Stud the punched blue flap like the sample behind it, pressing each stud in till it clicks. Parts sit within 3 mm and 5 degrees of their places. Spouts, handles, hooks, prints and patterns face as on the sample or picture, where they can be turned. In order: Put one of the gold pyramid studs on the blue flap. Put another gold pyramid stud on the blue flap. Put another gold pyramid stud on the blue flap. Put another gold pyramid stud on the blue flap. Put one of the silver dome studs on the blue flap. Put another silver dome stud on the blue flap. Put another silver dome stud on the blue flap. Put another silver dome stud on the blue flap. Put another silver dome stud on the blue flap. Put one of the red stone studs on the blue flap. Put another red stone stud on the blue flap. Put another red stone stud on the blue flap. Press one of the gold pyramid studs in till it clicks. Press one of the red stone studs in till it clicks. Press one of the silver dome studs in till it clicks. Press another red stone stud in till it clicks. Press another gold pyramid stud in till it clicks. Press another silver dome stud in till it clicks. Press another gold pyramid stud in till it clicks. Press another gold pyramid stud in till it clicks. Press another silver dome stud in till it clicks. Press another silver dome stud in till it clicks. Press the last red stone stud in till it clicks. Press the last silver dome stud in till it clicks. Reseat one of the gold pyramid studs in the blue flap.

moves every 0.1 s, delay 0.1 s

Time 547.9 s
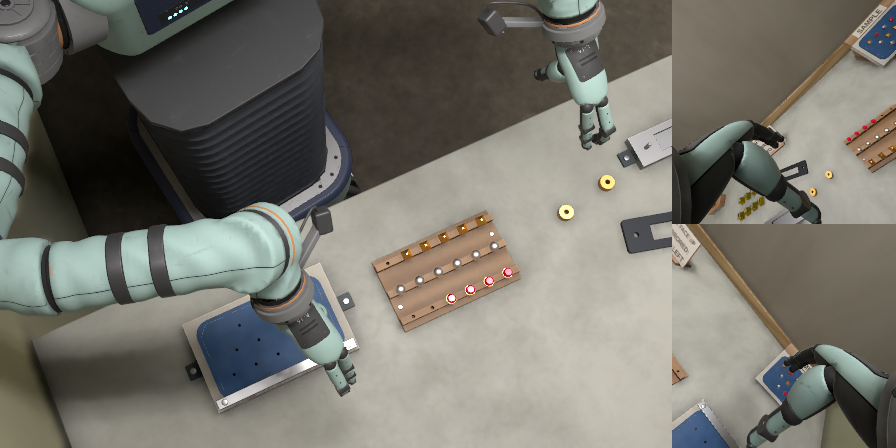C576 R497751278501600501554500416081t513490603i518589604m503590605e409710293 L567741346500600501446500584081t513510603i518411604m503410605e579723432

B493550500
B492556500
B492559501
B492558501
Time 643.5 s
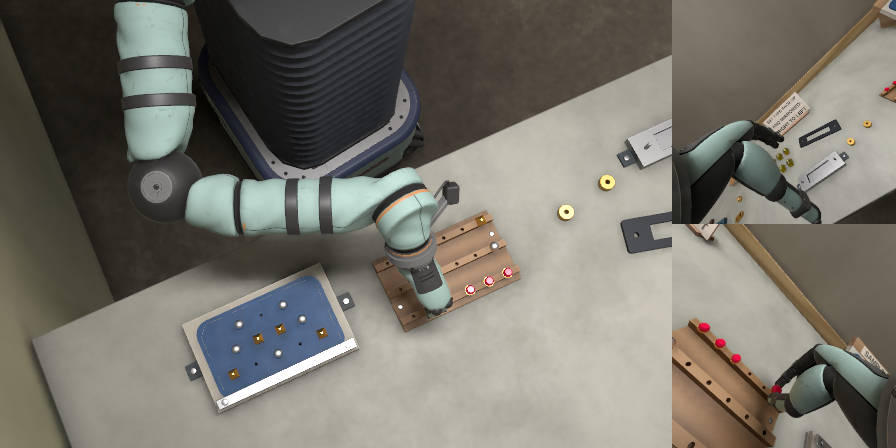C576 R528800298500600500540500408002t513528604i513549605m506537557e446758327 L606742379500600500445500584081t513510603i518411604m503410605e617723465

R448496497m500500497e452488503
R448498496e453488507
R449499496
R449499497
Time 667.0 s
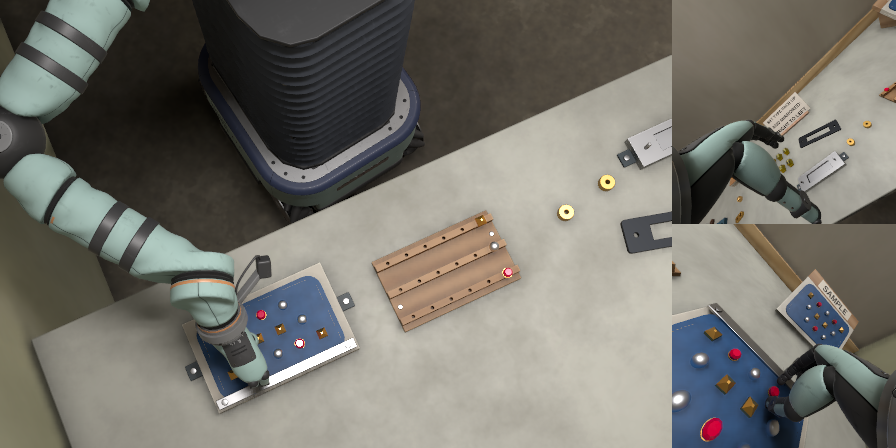C576 R471807276500600500540500408010t513523604i513556606m506536560e401746337 L606741379500600500445500584081t513510603i518411604m503410605e617723465

R500494501499500499500m500500502
R500491501497500499500m500500501
R496486501495499498500
R491482501492499496500
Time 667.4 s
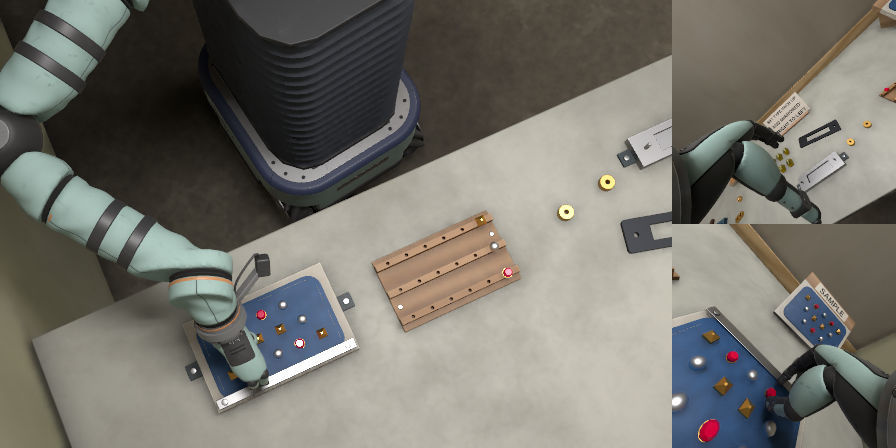C576 R471805276501600498540498408010t513523604i513556606m505536562e400745338 L606741379500600500445500584081t513510603i518411604m503410605e617723465

R486483500490499495500
R480490500490499496500
R479496499491499496500
R485499499494500497500
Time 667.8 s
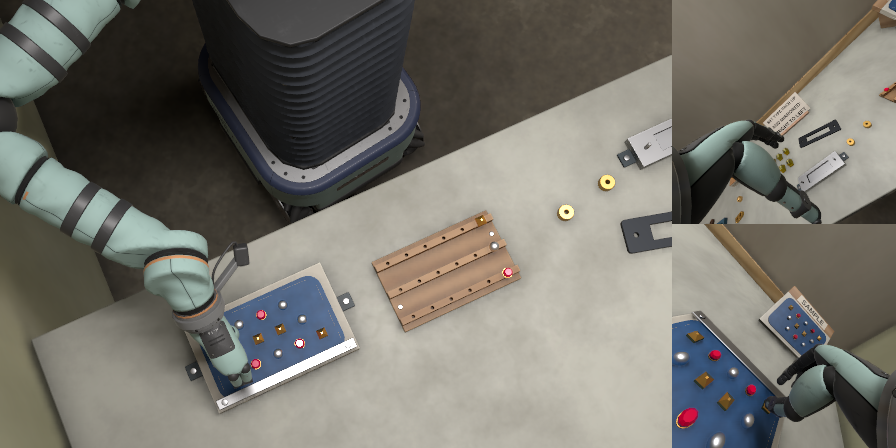C576 R465799275507599485541483410010t513523604i513556606m505536562e393740343 L606741379500600500445500584081t513510603i518411604m503410605e617723465

R492499500497500498500
R496499501498500499500
R498499501
hold
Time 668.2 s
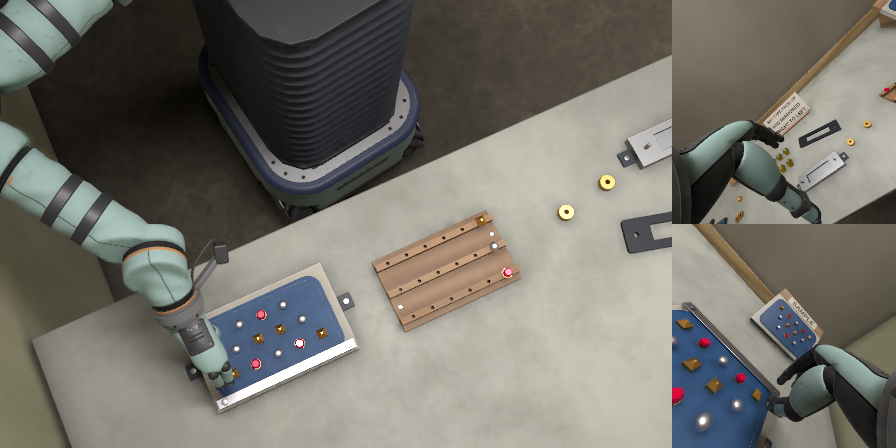C576 R461799274510597478541476412010t513523604i513556606m505536562e389738346 L606741379500600500445500584081t513510603i518411604m503410605e617723465

hold
hold
Rt512503501i500506501m500500505
Rt533520493i499533497m499509527
Rt541536481i502551486m497545543
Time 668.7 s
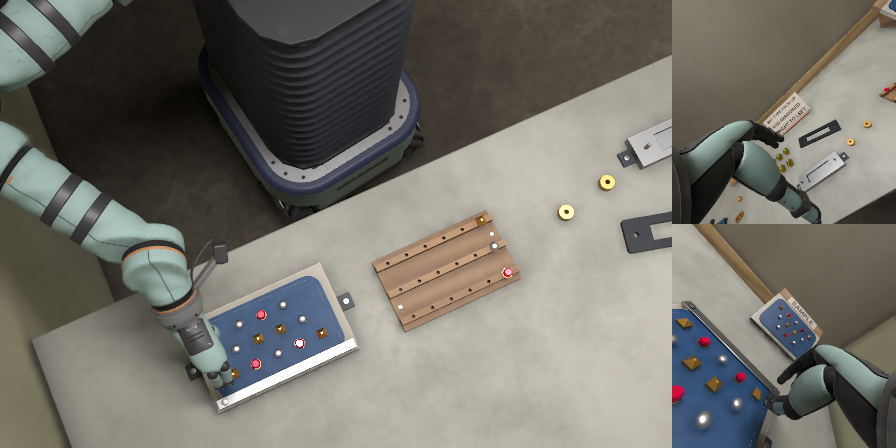C576 R461799274510597478541476412011t520525605i513560606m505536566e389738346 L606741379500600500445500584081t513510603i518411604m503410605e617723465

Rt530548467i507550478m497582524
Rt503549462i506533480m500582495
Rt492532474i507514490
Rt493512490i504506495m501511493
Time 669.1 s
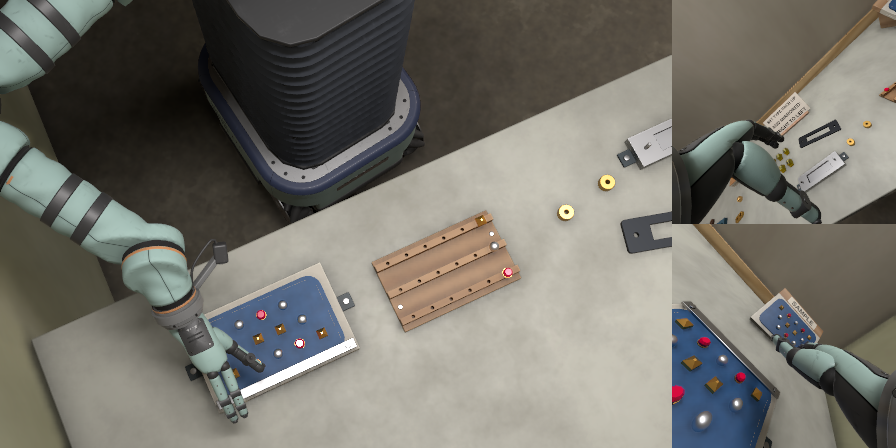C576 R461799274510597478541476412026t557578568i518616586m503618595e389738346 L606741379500600500445500584081t513510603i518411604m503410605e617723465

Rt498499502i500493507m500494504
Rt498488509i494469520m499461517
Rt489477511i493442523m500427499
Rt479467506i495438513m502427472
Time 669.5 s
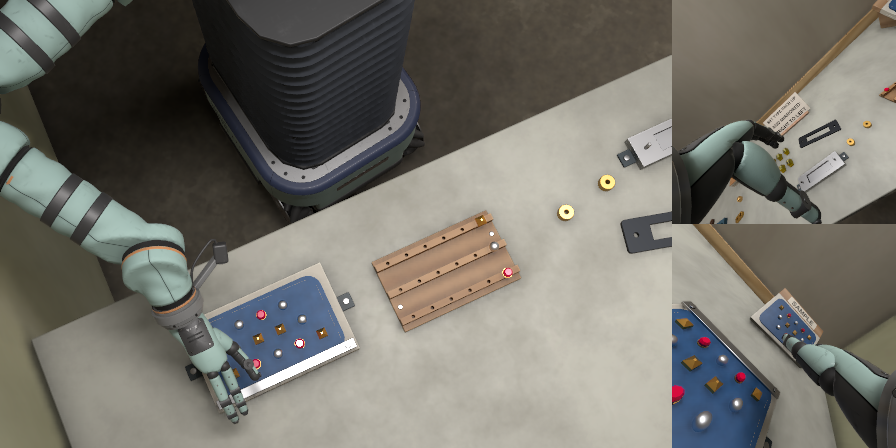C576 R461799274510597478541476412009t549578570i517600599m503600603e389738346 L606741379500600500445500584081t513510603i518411604m503410605e617723465

Rt472465496i499452501m503453460
Rt480476493
Rt488485495
Rm500499495
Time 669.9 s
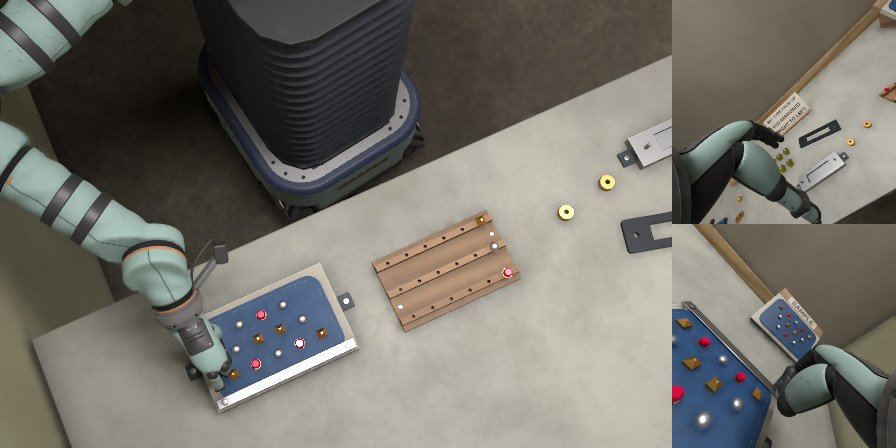C576 R461799274510597478541476412000t523542569i514544606m505537567e389738346 L606741379500600500445500584081t513510603i518411604m503410605e617723465

R500499501i500497499m500500496
R502506501t498498499e503504497
R504513500m500500499e506511495
R504510500e504512497
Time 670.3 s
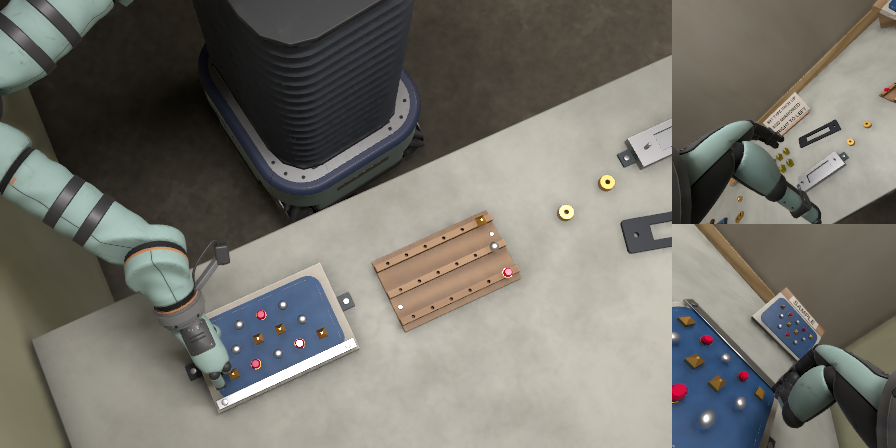C576 R461801274510597478541476412000t518538568i514541605m505537562e390739345 L606741379500600500445500584081t513510603i518411604m503410605e617723465

R501505501
R499503501
R499503501
R500505501
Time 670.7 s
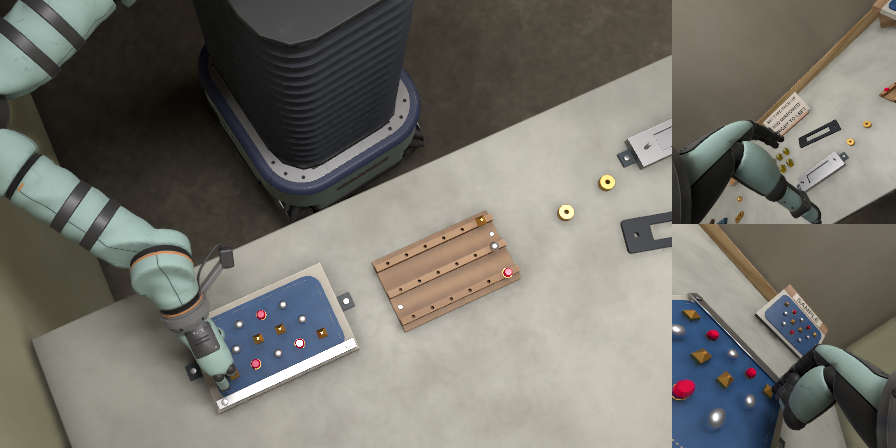C576 R462804274510597478541476412000t518537567i514541605m505537563e391742345 L606741379500600500445500584081t513510603i518411604m503410605e617723465

R500506501i500499500
R499508501i500499500
R499510501
hold
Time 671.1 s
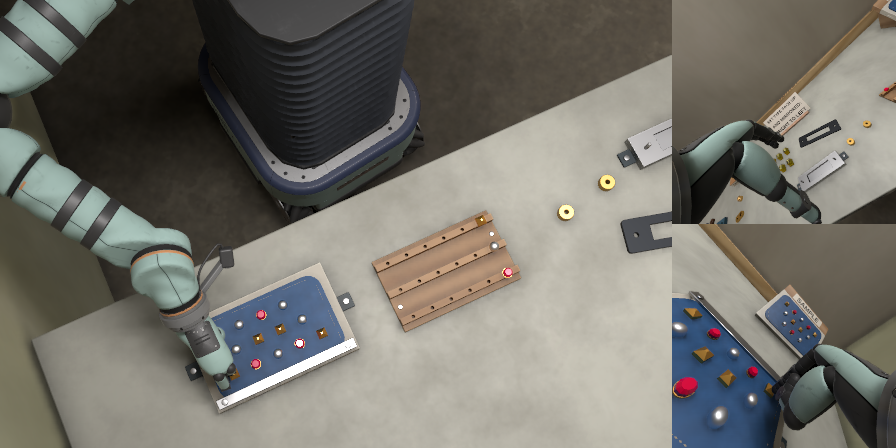C576 R462805274511597477540475412000t518537567i514540605m505537563e391743345 L606741380500600500445500584081t513510603i518411604m503410605e617723465

hold
R499512500
R498515500
R498515500i500501500
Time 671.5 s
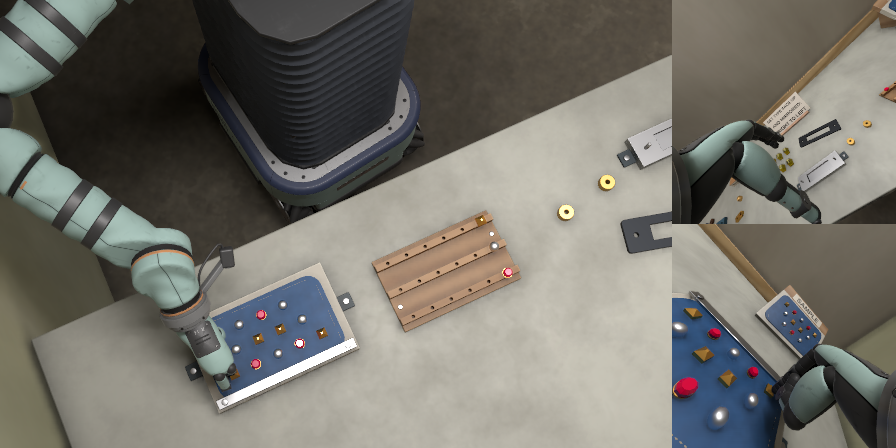C576 R462805274511597477540474412000t518537567i515540604m505537563e391744345 L606741380500600500445500584081t513510603i518411604m503410605e617723465

R498516500
hold
hold
R499510500i500502501
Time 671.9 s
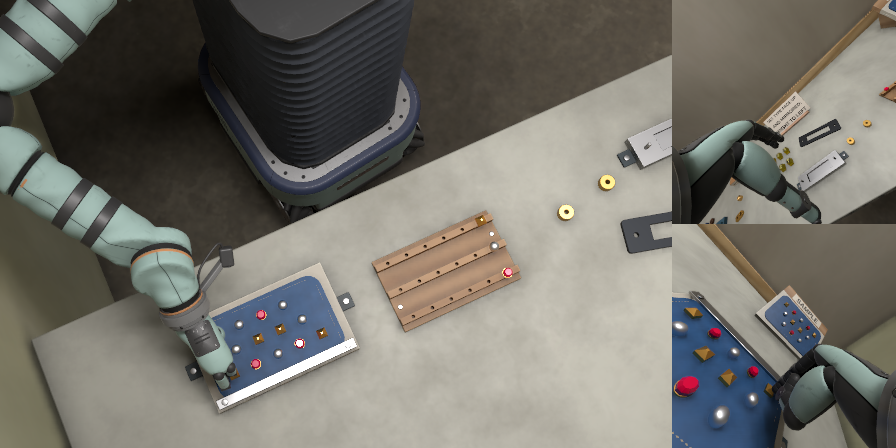C576 R462805274511597476540474412000t518537567i514541605m505537563e391744345 L606741380500600500445500584081t513510603i518411604m503410605e618723465

R499503500
R500497500i500501500
R502492501i500498499
R508490505
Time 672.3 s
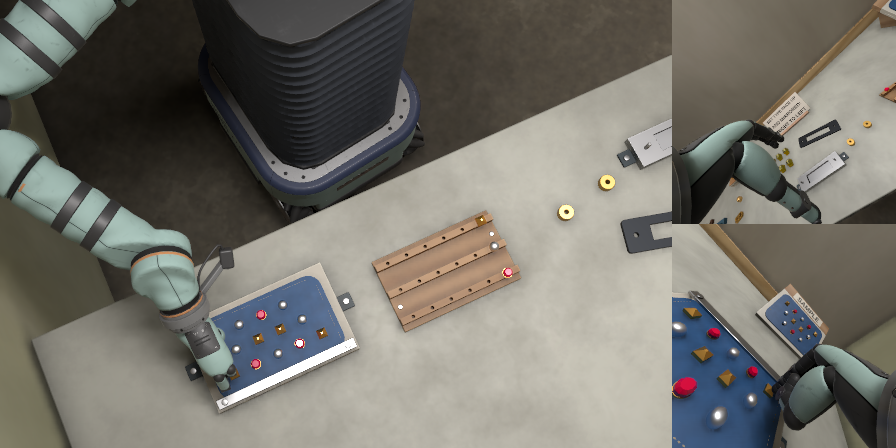C576 R462805274510597478540476412000t518537567i514541605m505537563e391743345 L606742379500600500445500584081t513510603i518411604m503410605e618723465

R513491509i500499500
R516496510
R515500509
R509502505
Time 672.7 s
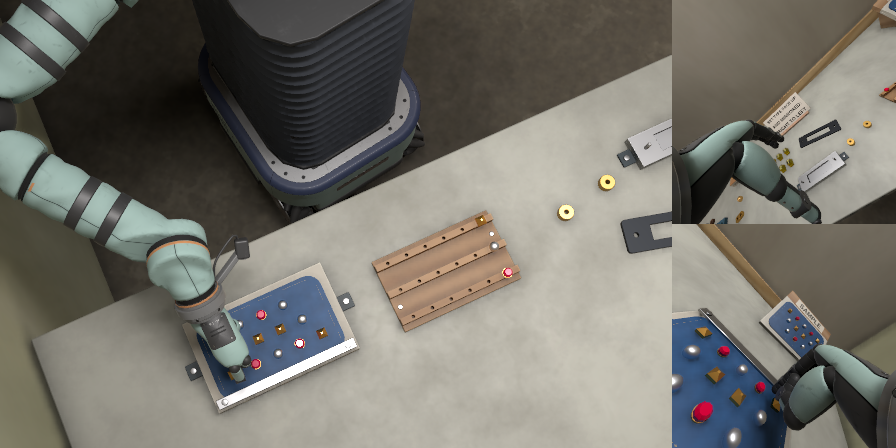C576 R468803277510597478540476412000t518537567i514540605m505537563e392744344 L606741380500600500445500584081t513510603i518411604m503410605e617723465

R504503502
R501504501
R499505501
R499507501
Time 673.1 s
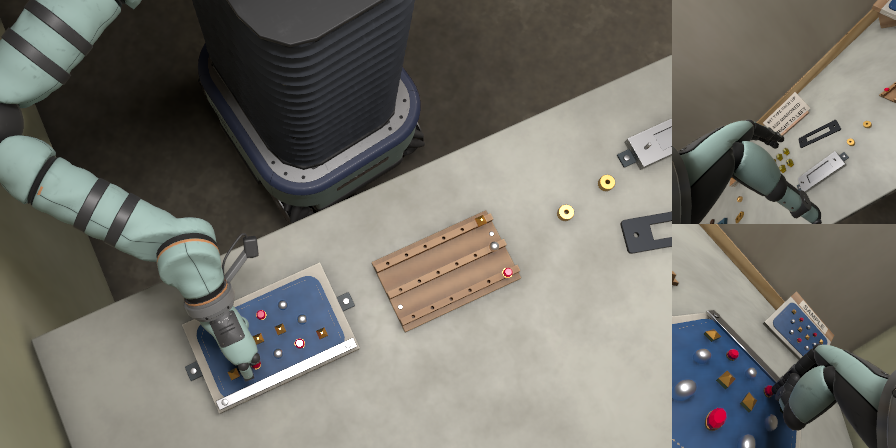C576 R470805277510597478540476412000t518537567i514540605m505537563e393746343 L606741379500600500445500584081t513510603i518411604m503410605e617723465

R499510501
R499513501
R498515500
R498515499
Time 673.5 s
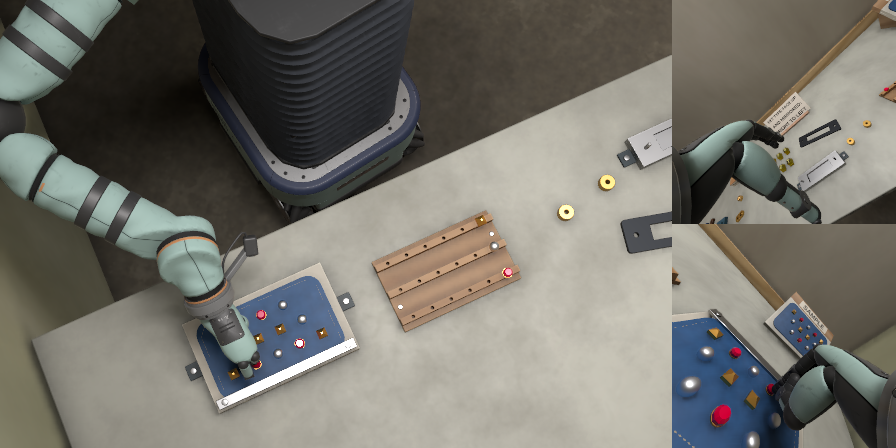C576 R470805278511597477540474412000t518537567i514541605m505537563e393748343 L606741380500600500445500584081t513510603i518411604m503410605e617723465

hold
hold
hold
R499508500
R499502500
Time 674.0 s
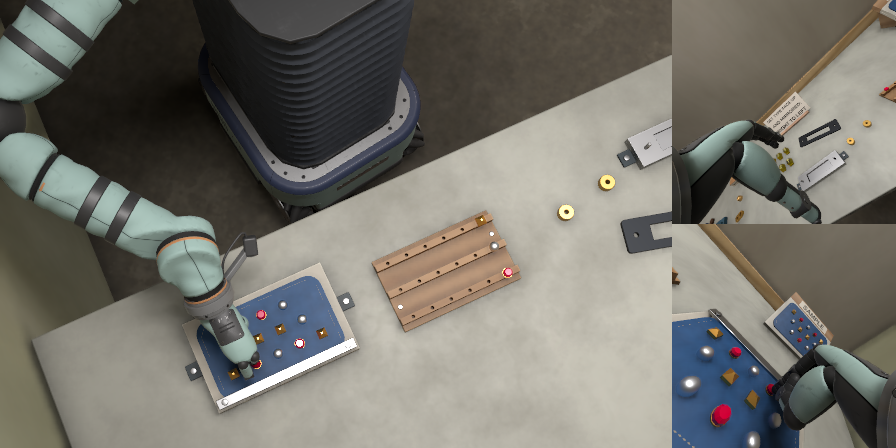C576 R470805278511597477540474412000t518537567i514540605m505537563e393748343 L606741380500600500445500584081t513510603i518411604m503410605e618723465

R500496499
R501491501
R507489505
R513491509
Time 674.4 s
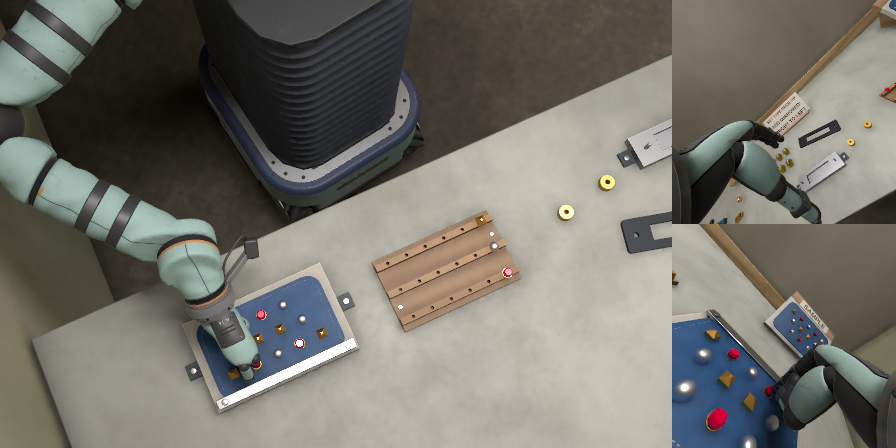C576 R470804277510597478540476412000t518537567i514540605m505537563e393747343 L606742379500600500445500584081t513510603i518411604m503410605e618723465

R516496509
R515500508
R510502505
R504502502
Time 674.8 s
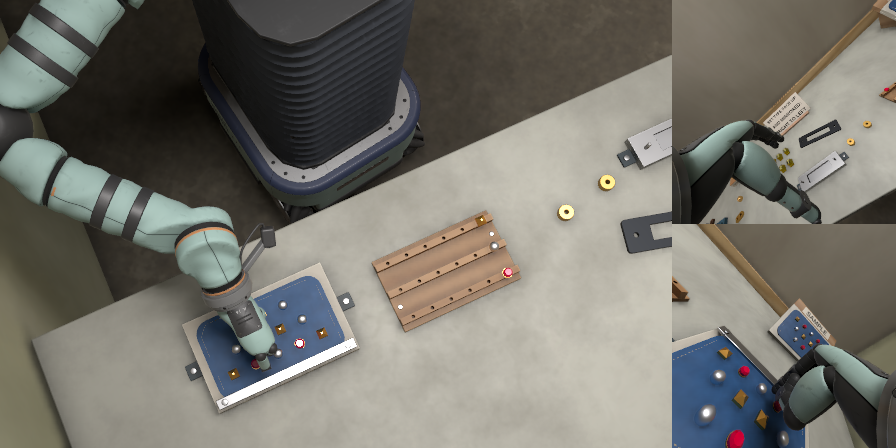C576 R476803281510597478540476412000t518537567i514540605m505537563e396749341 L606741379500600500445500584081t513510603i518411604m503410605e617723465

R500503502
R499505502
R499508501
R499511500
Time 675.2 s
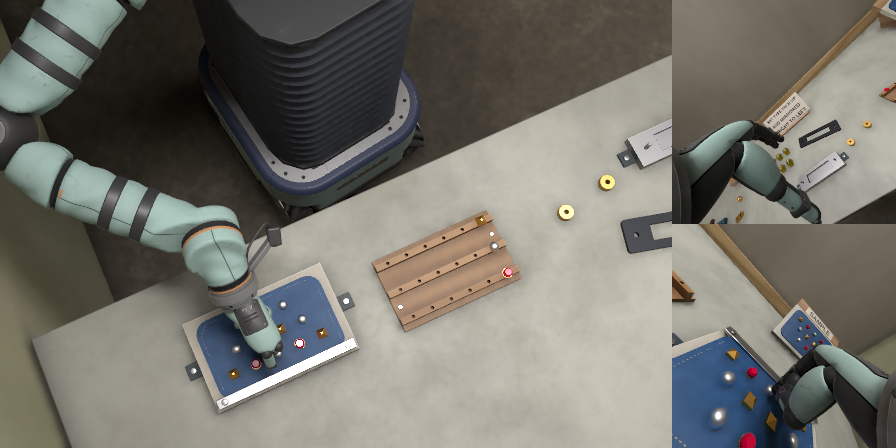C576 R477805281510597478540476412000t518537567i514540605m505537563e397751341 L606741379500600500445500584081t513510603i518411604m503410605e617723465

R499514500
R498517500i500501500
hold
Ri500501500
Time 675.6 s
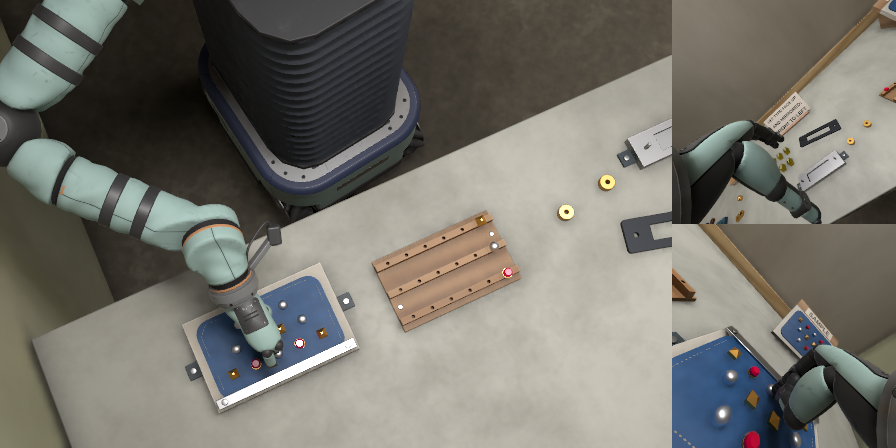C576 R477805281511597476540474412000t518537567i514540605m505537563e397753342 L606741380500600500445500584081t513510603i518411604m503410605e617723465

Ri500501501
Ri500503501
R498515499i500501501
R499509499e502499498
